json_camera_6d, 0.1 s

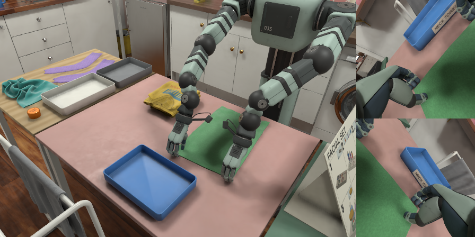R 6 125 1048, 3 77 63, -55 54 -64, 28, tips 12 19 104, 18 59 105, 3 60 105, -10 60 102. L 177 191 957, 2 78 63, 56 -53 64, 28, tips 13 -19 104, 18 -59 105, 3 -59 105, -10 -59 102. Base. Camera 1534, 0 -81 -59
{"right": {"position": [0.006, 0.125, 1.048], "rotation": [0.832, 0.334, -0.442, -0.554, 0.537, -0.637], "gripper": 0.028, "thumb": [0.012, 0.019, 0.104], "index": [0.018, 0.059, 0.105], "middle": [0.003, 0.060, 0.105], "ring": [-0.010, 0.060, 0.102]}, "left": {"position": [0.177, 0.191, 0.957], "rotation": [-0.830, -0.335, 0.446, 0.557, -0.532, 0.637], "gripper": 0.028, "thumb": [0.013, -0.019, 0.104], "index": [0.018, -0.059, 0.105], "middle": [0.003, -0.059, 0.105], "ring": [-0.010, -0.059, 0.102]}, "base": [0.000, 0.000, 0.000]}

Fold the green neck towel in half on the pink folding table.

{"right": {"position": [0.006, 0.125, 1.049], "rotation": [0.832, 0.334, -0.442, -0.554, 0.538, -0.635], "gripper": 0.017, "thumb": [0.013, 0.030, 0.102], "index": [0.018, 0.054, 0.104], "middle": [0.003, 0.057, 0.104], "ring": [-0.010, 0.055, 0.102]}, "left": {"position": [0.177, 0.192, 0.958], "rotation": [-0.830, -0.334, 0.446, 0.557, -0.533, 0.637], "gripper": 0.027, "thumb": [0.013, -0.020, 0.104], "index": [0.018, -0.059, 0.105], "middle": [0.003, -0.060, 0.105], "ring": [-0.010, -0.060, 0.103]}, "base": [0.000, 0.000, 0.000]}
